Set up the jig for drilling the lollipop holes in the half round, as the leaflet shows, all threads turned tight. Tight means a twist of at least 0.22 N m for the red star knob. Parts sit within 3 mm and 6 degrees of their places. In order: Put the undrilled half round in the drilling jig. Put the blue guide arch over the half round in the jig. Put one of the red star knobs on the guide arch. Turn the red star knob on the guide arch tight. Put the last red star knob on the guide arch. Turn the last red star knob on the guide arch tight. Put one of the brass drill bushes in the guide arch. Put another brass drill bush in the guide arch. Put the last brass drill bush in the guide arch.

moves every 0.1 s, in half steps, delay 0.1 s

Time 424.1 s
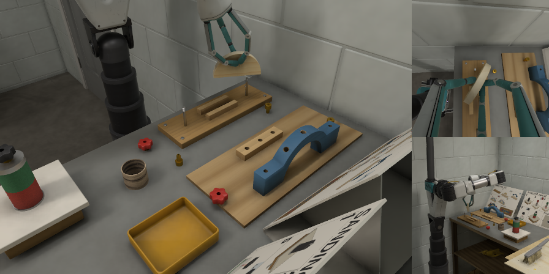C538 R514592447536592518522510403012t500483698i505508696m495508696e413509390

R449568460494430494500
R465558475494446494500
R480542487496464496500
R490522494
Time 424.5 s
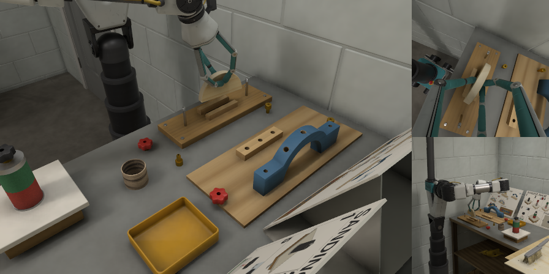C538 R504602439530591528558506419012t500483698i505508696m495508696e403521385

R496510498498492500500
hold
R500500502
hold
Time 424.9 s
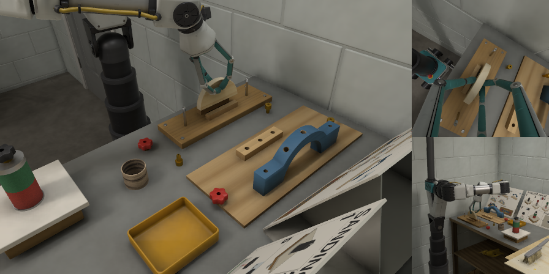C538 R503605438528592529565504424012t500483698i505508696m495508696e401523385

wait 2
R502502504502498502500
R502508504504496502500
R504516504504494504500
R504522504504494504500
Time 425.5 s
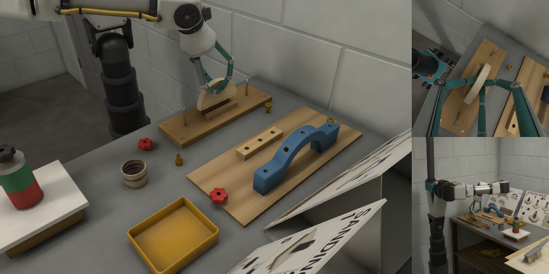C538 R503605438527592530565505425012t500483698i505508696m495508696e402524385

R502526502
R500528502
R500526502
R500520502
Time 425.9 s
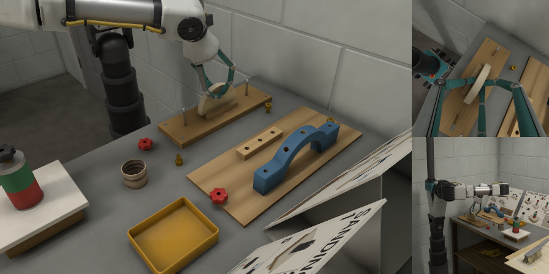C538 R503610439525591532567508426012t500483698i505508696m495508696e403528385

hold
R500506502
hold
hold
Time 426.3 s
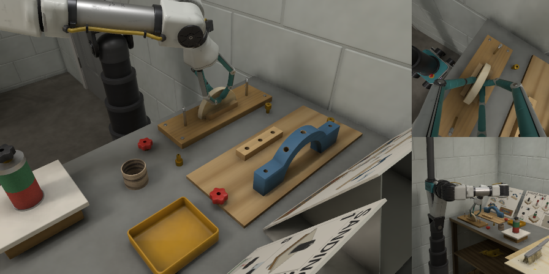C538 R503612439525591532567508426012t500483698i505508696m495508696e403529385

Rt500508498i496495498m504494498
Rt500499500i499500500m500500501
R500500504i501500500m499500500
Rt500499500i502501500m498501500
Rt500499500i502501500
Rt500498500i503501500m497501500
Rt500495500i509502501m490503501
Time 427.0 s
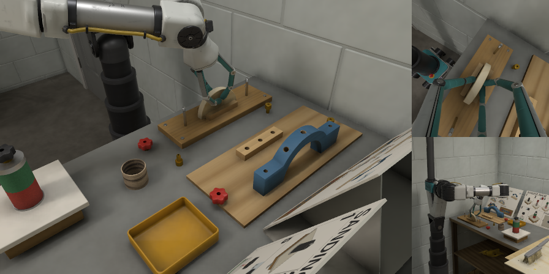C538 R503613439525591532567508426017t500480699i507510696m493510696e403529385

Ri510502502m489502502
Rt500498501i509501503m491501503
Ri506501502m495500502
Ri503500501
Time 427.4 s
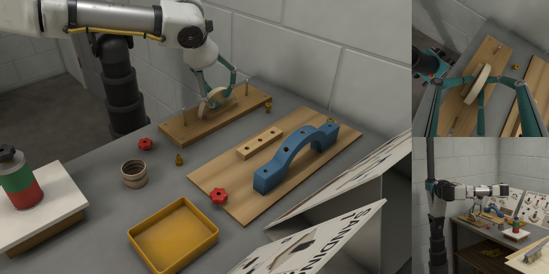C538 R503613439525591532567508426032t500475699i517512698m482512698e403529385

hold
R502492502i501500500m499500500
R502486502
R502472500500504500500
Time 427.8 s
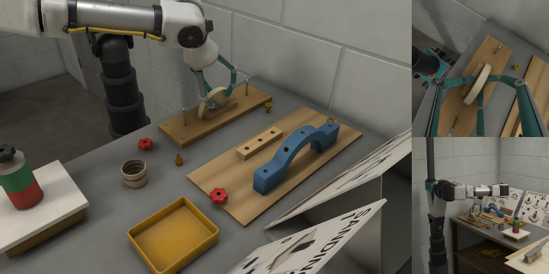C538 R503612439525591532567508426035t500476700i520512699m480512699e403529385

R504458500500510500500
R508446492498526498500t500495499i505503500m495503500
R514442486496546496500t500489499i510505500m490506500e484442497
R521448477496568492500t500486500i512507500m488507500e482428499
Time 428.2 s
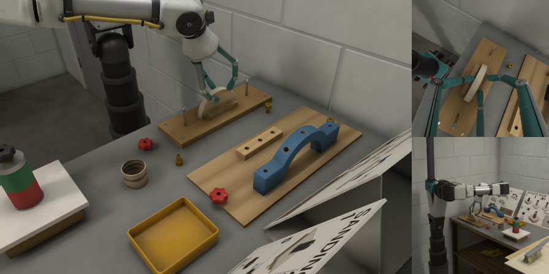C538 R504606438528591530561507421042t500472699i524514699m476514699e402526385

R527458471496586488500e488424502
R531468467497596482500e490428504
R531476465499598476500e498434508
R533480463503600470500e504452508
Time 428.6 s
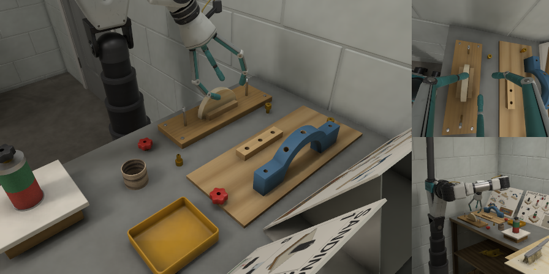C538 R509600431543590511521502402065t500461700i534520699m467519699e401514385

R537480461509600464500
R541482459519602459500
R546482452527604457500
R548484448537602459500
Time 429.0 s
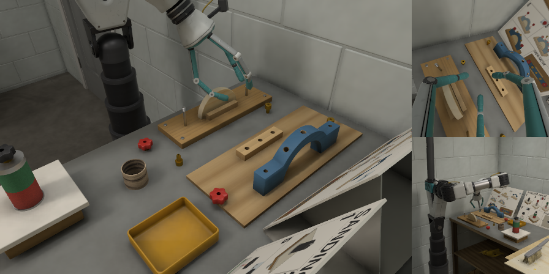C538 R516597423559580488468509406065t500461700i534520699m466519699e402509386

R552484444547600462500
R552484440557594470500e510566498
R554484436565590478500e510558500
R554486434574586487500e516550503
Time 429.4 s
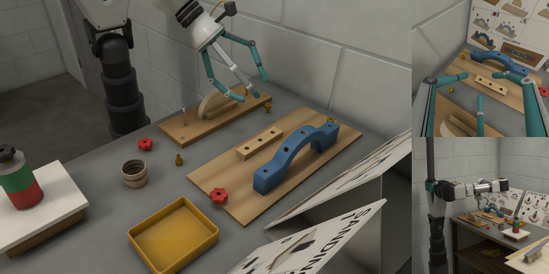C538 R524594413563573474430540441065t500461700i534520699m466519699e404520386

R556486436580582497500
R556488436582578507500
R556486436583574517500
R554488438579570523500
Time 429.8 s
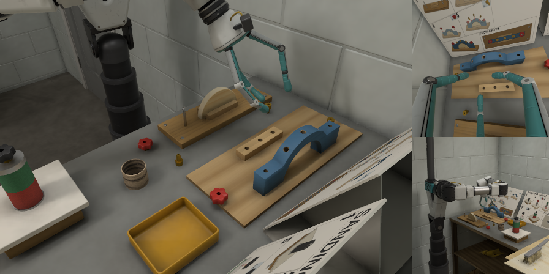C538 R532593402553583481416554498065t500461700i534520699m466519699e408527387

R550490444573564527500
R546492450563560530500
R541494457553554530500
R535496463543548529500
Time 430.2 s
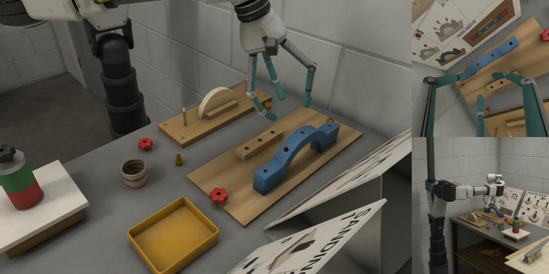C538 R539592394536593501417531546065t500461700i534520699m466519699e422530392

R529496467533542525500
R525498473527536521500
R521498477519532517500
R515498483514526514500
